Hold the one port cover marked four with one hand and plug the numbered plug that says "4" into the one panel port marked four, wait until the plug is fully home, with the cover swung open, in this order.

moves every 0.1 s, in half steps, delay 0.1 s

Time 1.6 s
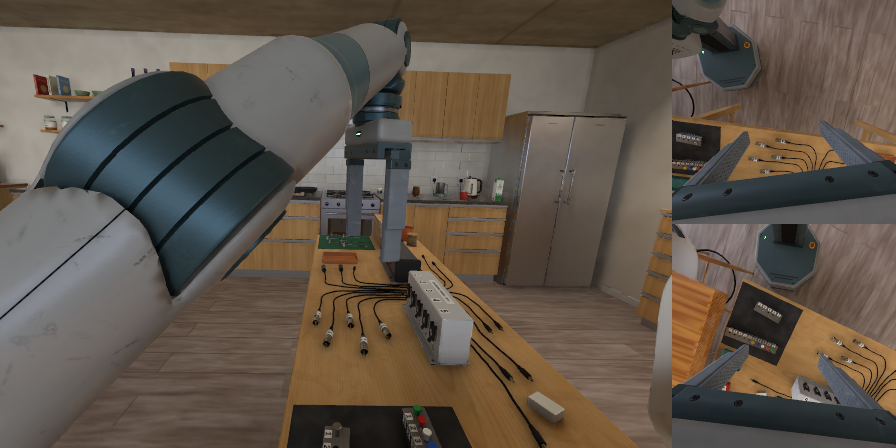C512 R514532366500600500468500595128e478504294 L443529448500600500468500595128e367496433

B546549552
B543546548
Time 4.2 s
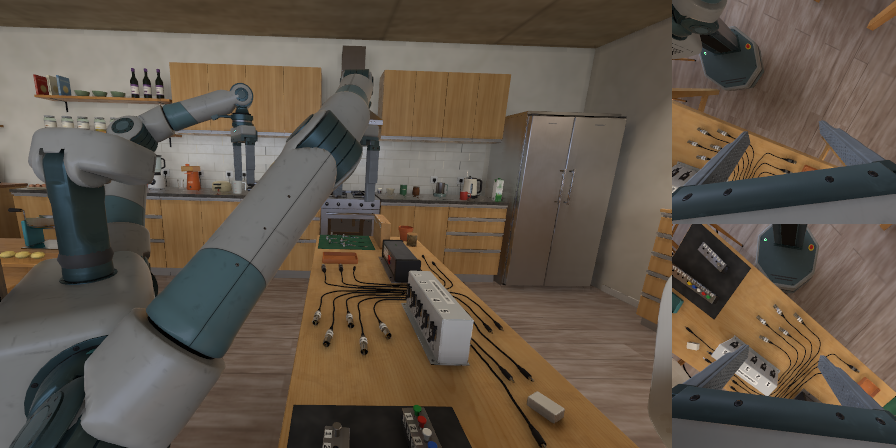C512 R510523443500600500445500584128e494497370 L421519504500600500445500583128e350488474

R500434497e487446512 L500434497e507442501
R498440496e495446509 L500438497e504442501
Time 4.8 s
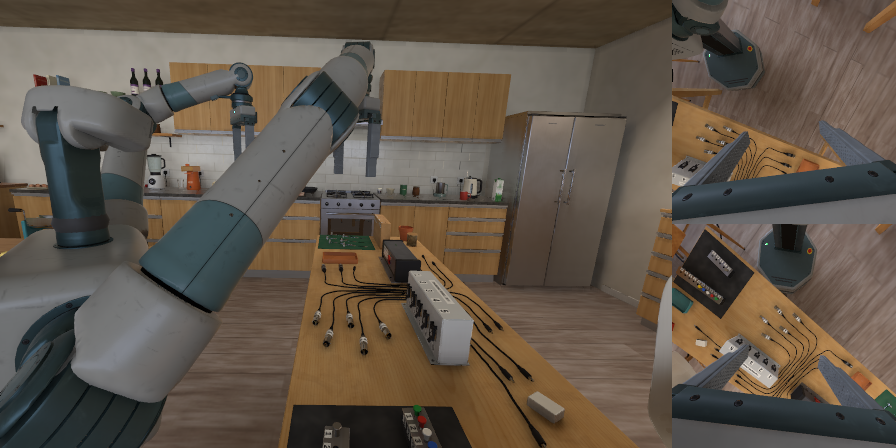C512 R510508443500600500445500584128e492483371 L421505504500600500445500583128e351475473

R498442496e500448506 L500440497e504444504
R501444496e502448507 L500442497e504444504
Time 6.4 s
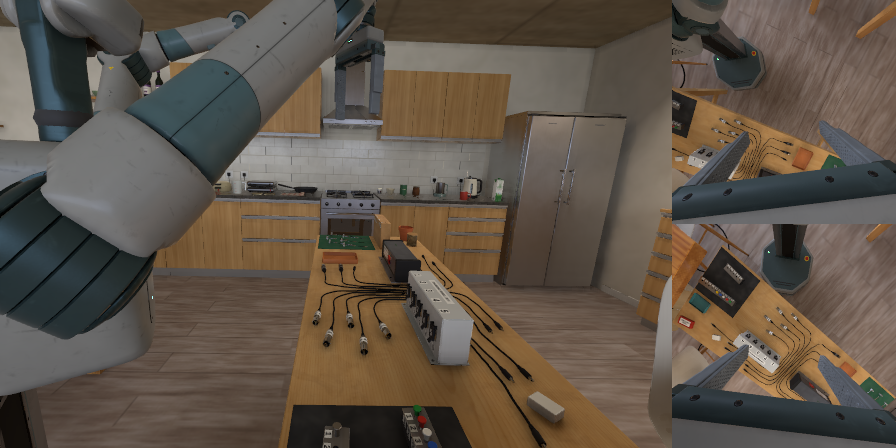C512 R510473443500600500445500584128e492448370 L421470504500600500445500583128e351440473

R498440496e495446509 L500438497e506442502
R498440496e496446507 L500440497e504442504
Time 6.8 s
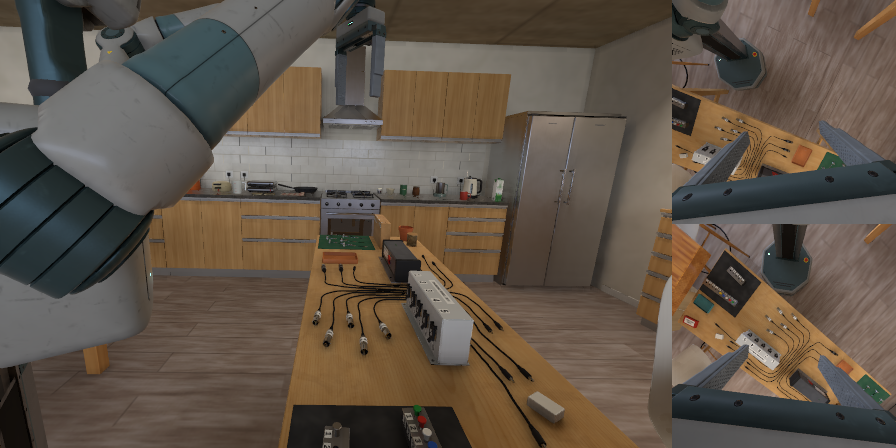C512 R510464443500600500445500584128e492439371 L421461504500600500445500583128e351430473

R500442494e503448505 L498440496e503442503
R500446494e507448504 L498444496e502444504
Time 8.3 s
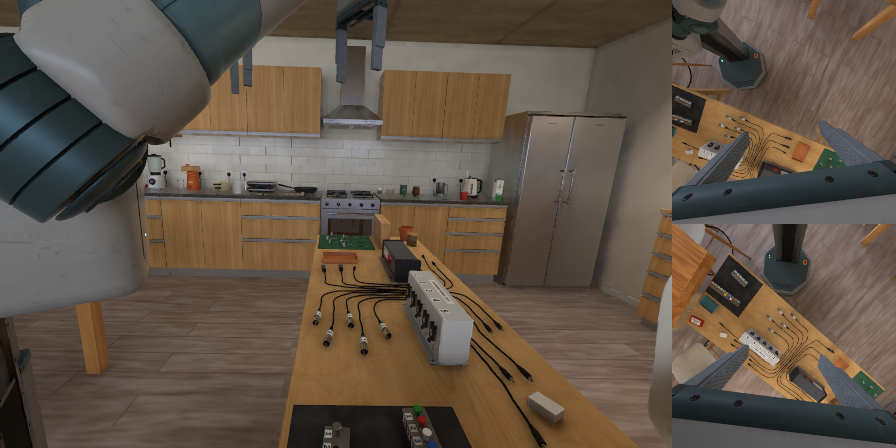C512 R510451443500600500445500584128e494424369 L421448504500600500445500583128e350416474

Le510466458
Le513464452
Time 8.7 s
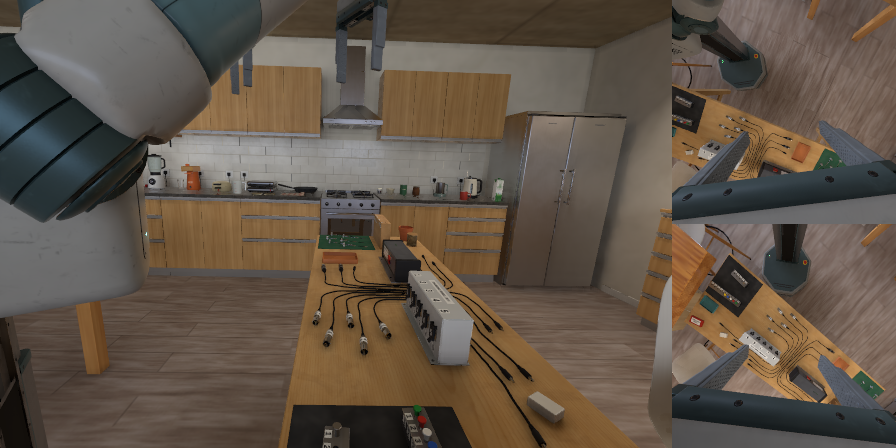C512 R510451443500600500445500584128e494424369 L421448504500600500445500584128e350412468

R510534480500502497460 L497538492500512494460e476522521
R519560469501504496460 L495568490497522492460e450562563
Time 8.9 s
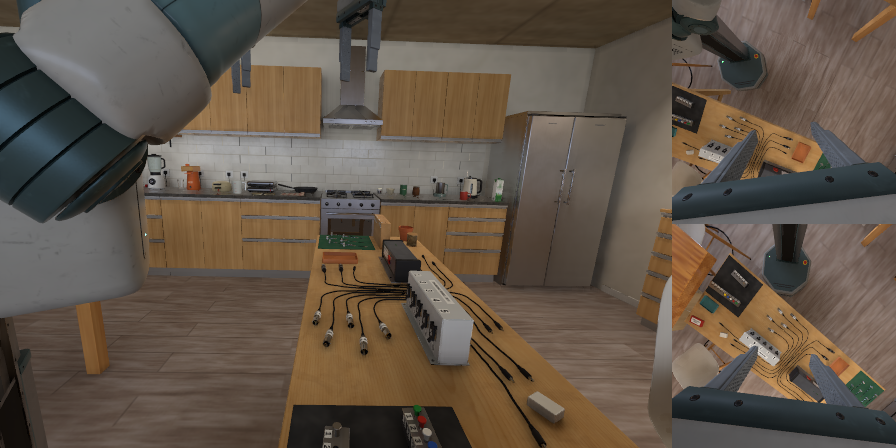C512 R510452443500600500445500584088e495424369 L422448504500600499445501584088e351409465

R524576460502504494462 L495590488496530489467e440582577
R531592453504504493500 L496608486496536486500e434592578
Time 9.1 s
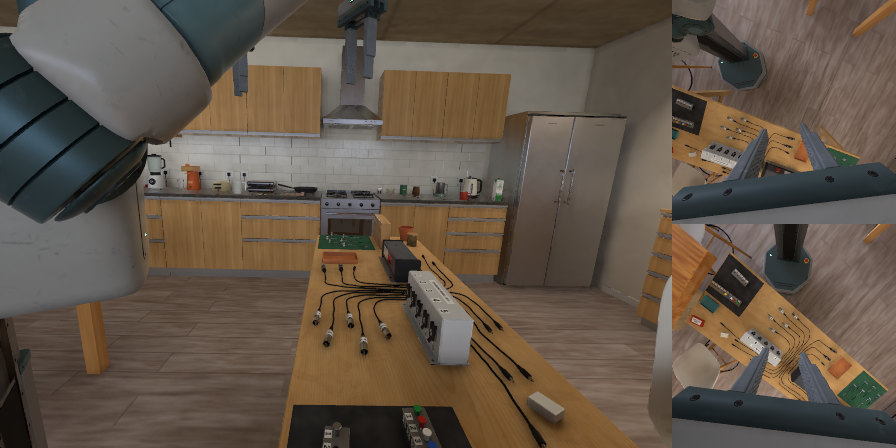C512 R511455441501600500446501584048e499423365 L421453504502600499449502586049e348412468

R536606444504506493500 L495624482495540485500
R540618437504506493500 L494636479495544482500
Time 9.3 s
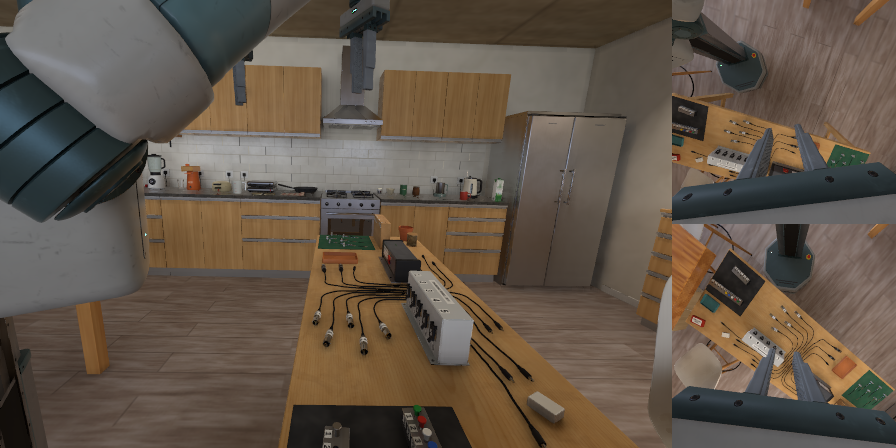C512 R514462438503600500447502585032e505423358 L421461503505600497457504590041e342419474

R543624434504508493500e576526415 L494644476495546482500
R544628435504506493500e570530421 L493648478493548481500
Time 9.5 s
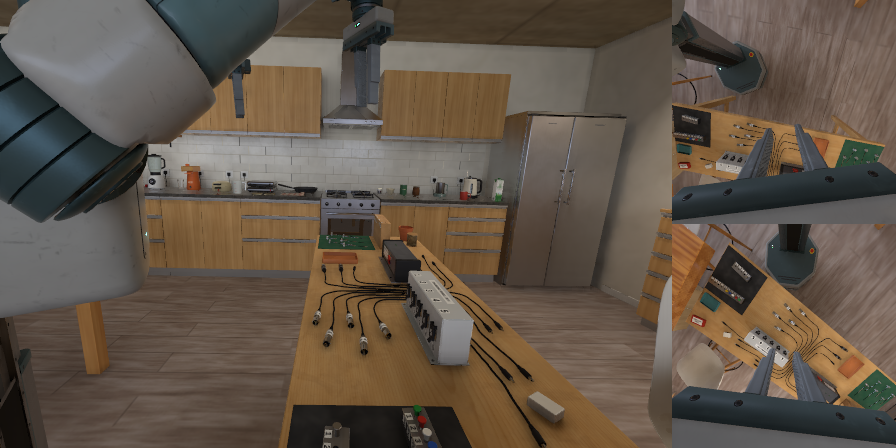C512 R517471434506600501448502586032e511424350 L420471502509600496468507594041e337427480

R543630436504506490500e563532425 L493650478493548481500
R541630435504506490500e559536430 L492650479492550482500
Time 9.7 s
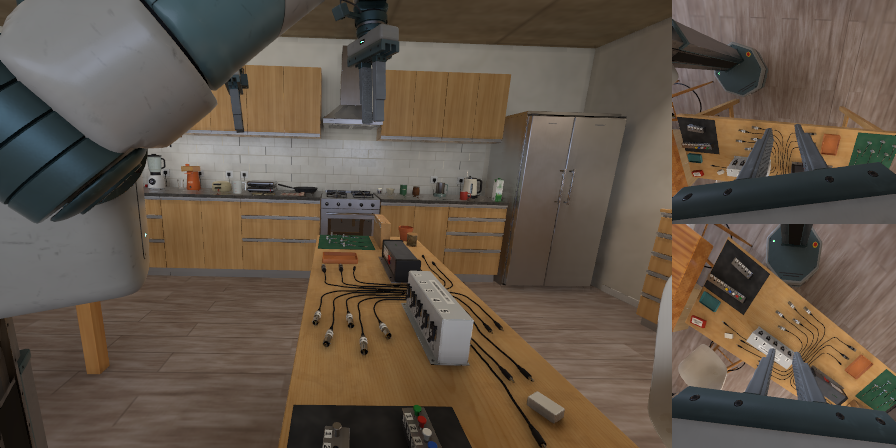C512 R520481429508600502450502587032e517426343 L420483501513599493480510598041e331437485

R543630434504508490500e554538436 L493650478495550482500
R543628434502508491500e550540440 L493648478493548483500
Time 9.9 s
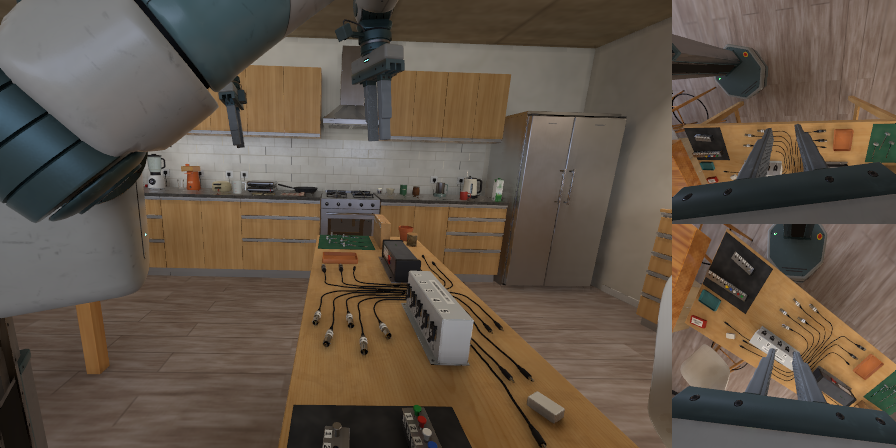C512 R524491425511599503452503587032e522429338 L419495499517598489494512599041e327449491

R544626435504508493500e548542446 L494644476495546482500
R543624436502506491500 L500640476493546483500
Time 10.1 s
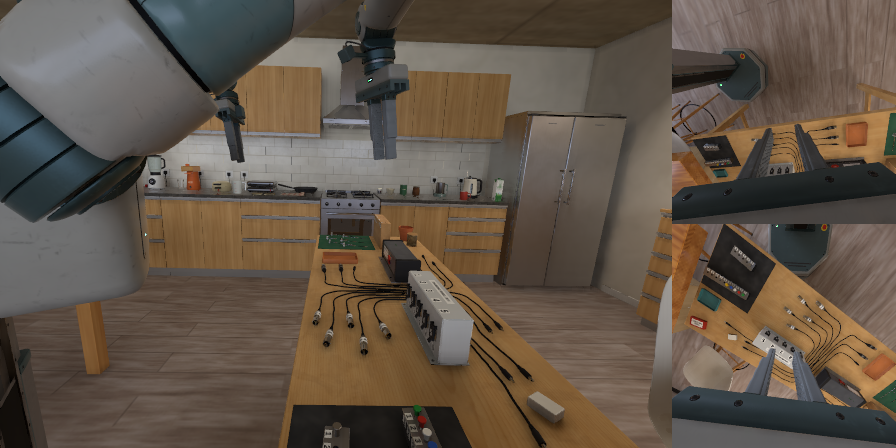C512 R527501420514599503454504589032e525432332 L419506498520597485508514599041e324463496

R543626436504506490500 L511636475495546485500
R540622442504506490500 L524624473495542485500e527670527
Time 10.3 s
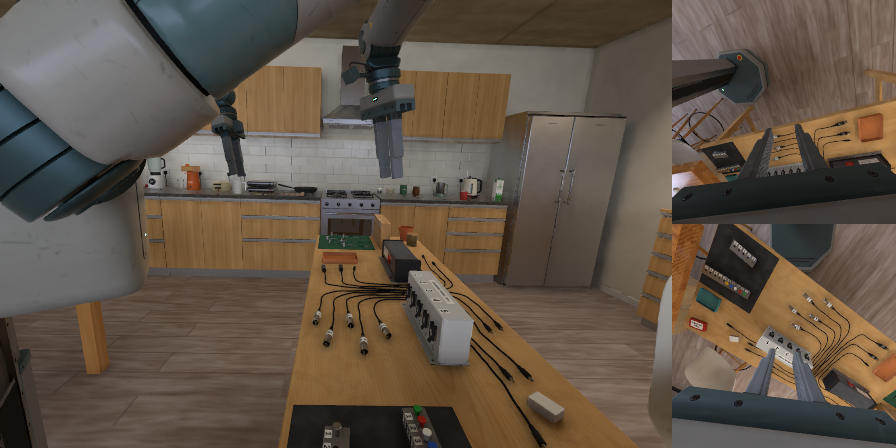C512 R531511415516599504456504590032e529435328 L419518497522596481520515597041e324480500

R538618448504508490500e534544474 L538608472496538486500e538634520
R534612458505508488500e528540487 L551592470496534489500e548610521
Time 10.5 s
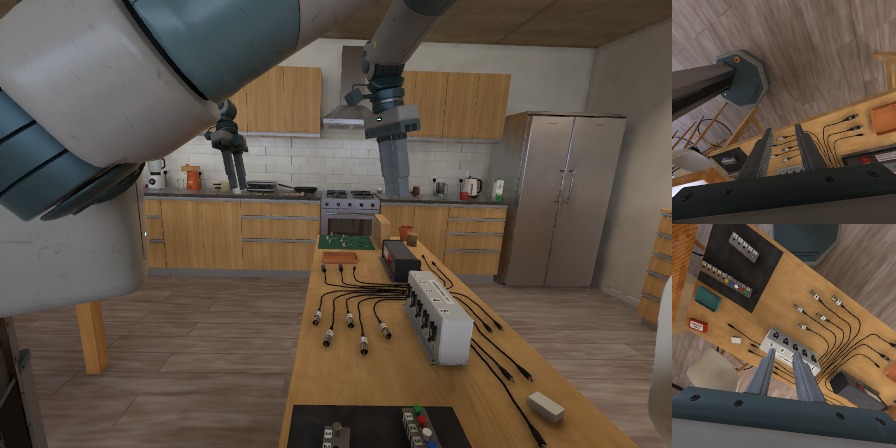C512 R534521411519598504457504590032e532439324 L420528495524594476532516593041e326495503

R531610471505510486500e523538504 L568578469496532489500e575608524
R527614484506512484500e520542523 L586570466496530489500
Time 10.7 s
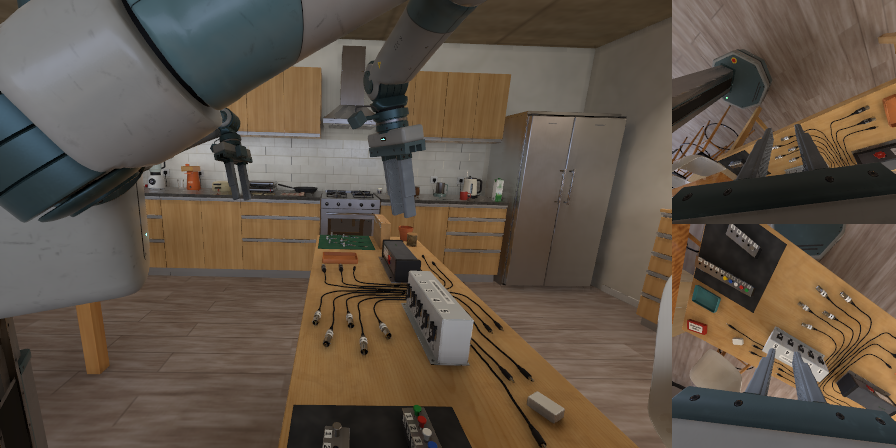C512 R537530407522597505459505591032e535442323 L424536493525593473542515590041e329505504

R527622500507514480500 L607566464496530489500
R525628514507516477500 L622562461498530487500e642610524
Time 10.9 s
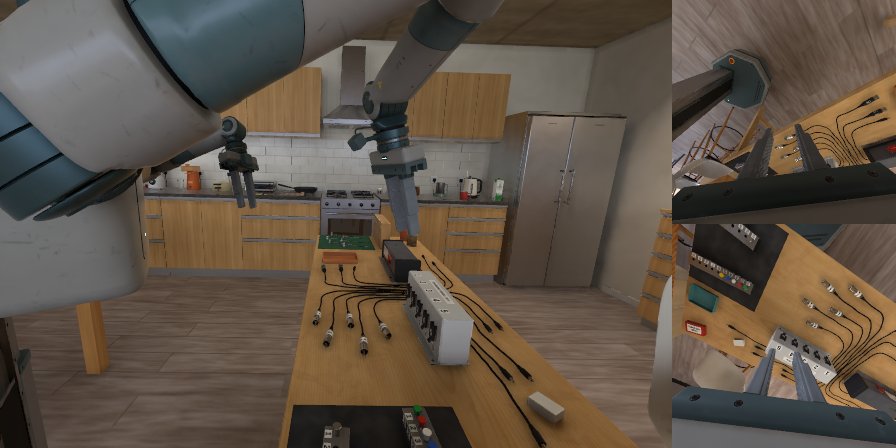C512 R539539406526596505462505592032e536445323 L429542491525592469549515586041e335513506

R523634526508518473500 L632560459498530487500e643594517
R521634537511520470500 L635558456498530487500e645582508
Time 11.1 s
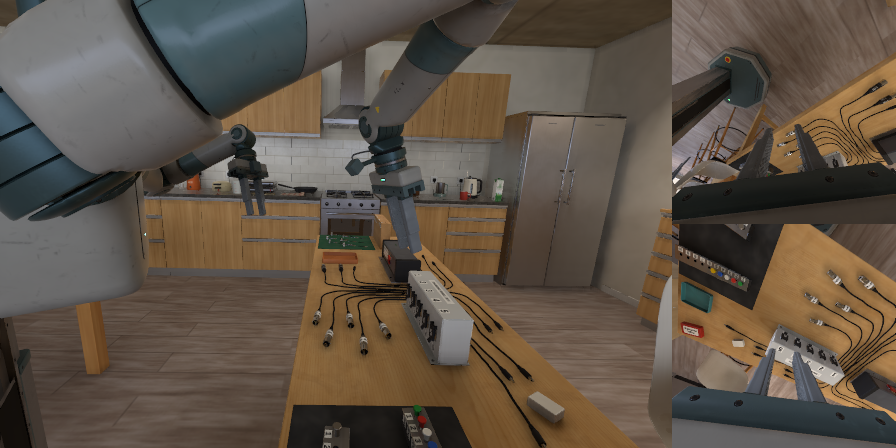C512 R541549407532595506466506594032e537448327 L438547488525591466556515581041e345523508

R517634544512522468500e512610610 L635558456498530487500e646580498
R516634549514522467500e510632610 L635558456498530487500
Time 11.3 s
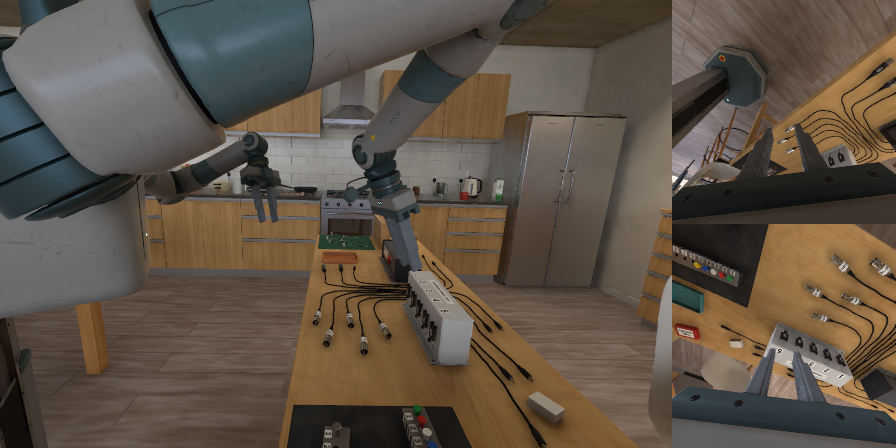C512 R543559409539592506472506596032e538453335 L449552485525590464563514576041e356529509

R516634549512522465500e504640607 L636558458498528487500
R517632550512522465500e498658599 L638558456498528487500
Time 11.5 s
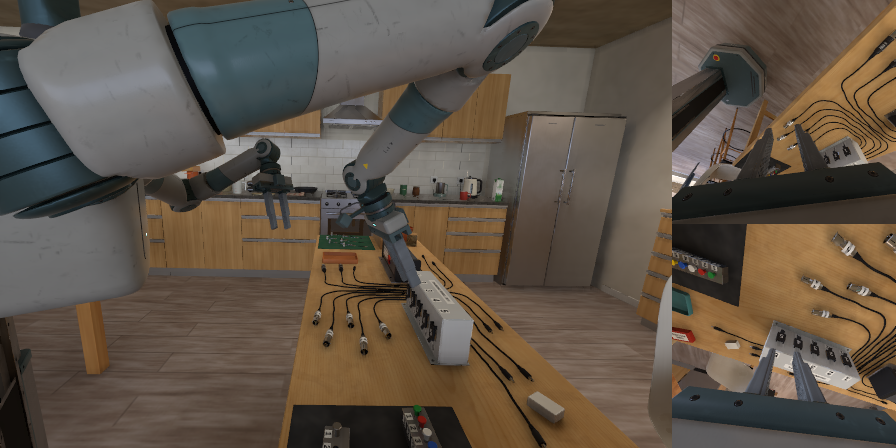C512 R545570413547588506478506597032e539462344 L459556482524589461570512570041e367535509

R516622546511520470500e489656591 L636558458498528487500
R512612540511520472500 L636560458496528486500
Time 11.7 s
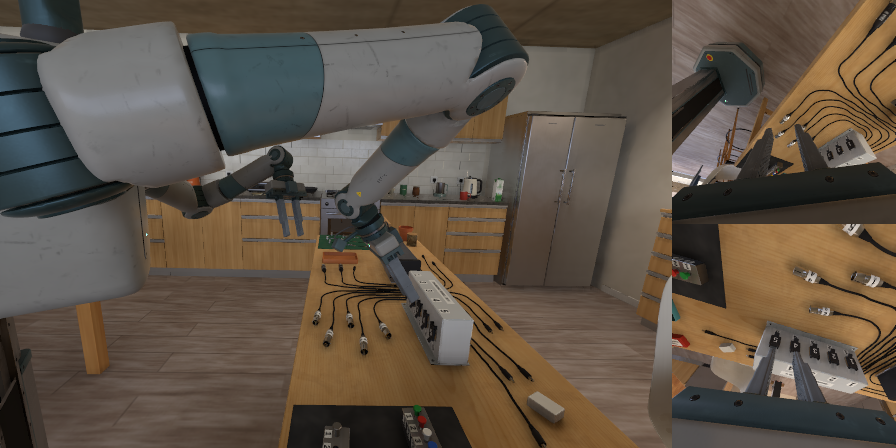C512 R546580417555583505484504599032e539473352 L470561479523588458576511564041e378540507

R511596533510518474500 L635560459496528486500
R509584529507514477500 L635560459495528488500
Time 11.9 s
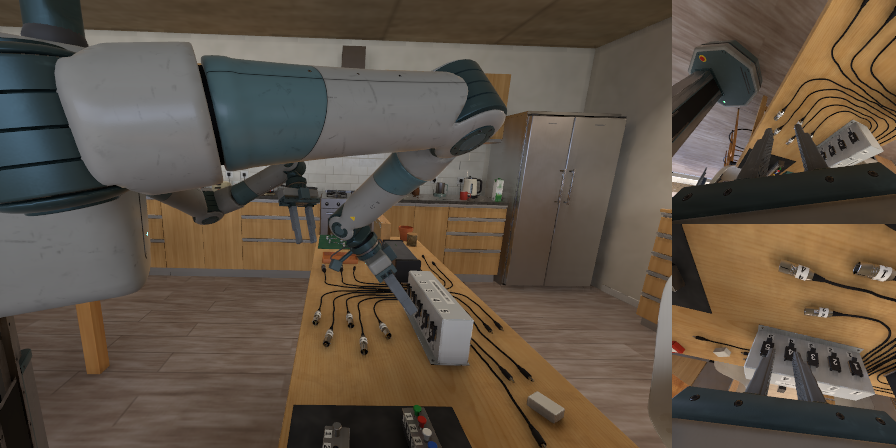C512 R548590421561579504490503599032e538485358 L480566476522587455581509558041e389544505

R506558521505510483500 L632560459496528489500
R504534511 L632560459498528487500
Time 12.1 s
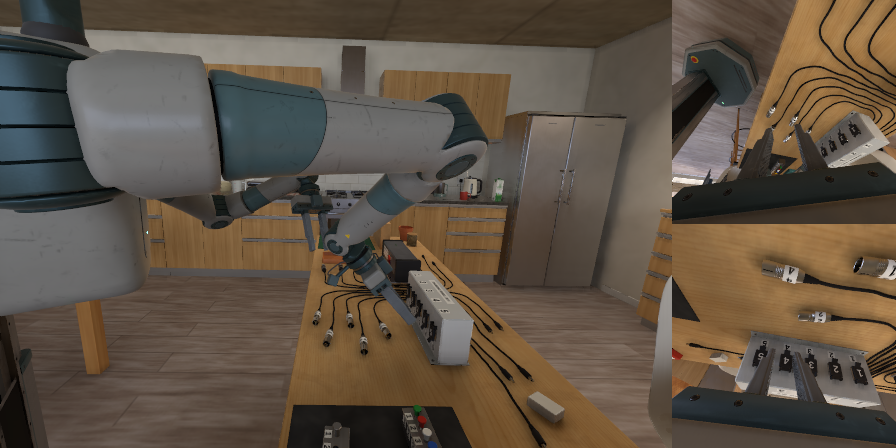C512 R548597423566575502495501600032e536493363 L491570473521585452586507551041e398547501

L624556463498526487500
L614550465499524489500
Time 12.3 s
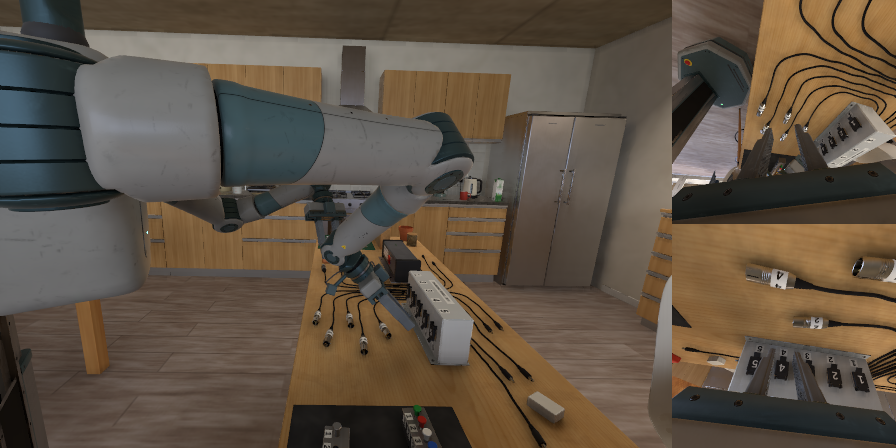C512 R549601425569572501497501600032e534497367 L501575470520584449590506544041e408548498

L599544470498520490500
L585538474499518492500
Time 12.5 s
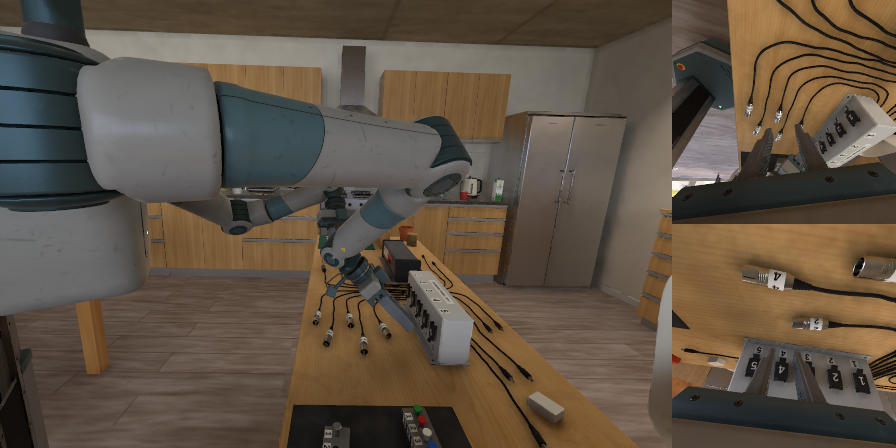C512 R549602425569572501497501600032e534498367 L511579467518583447593503537041e417549494

L558528482
L535516491
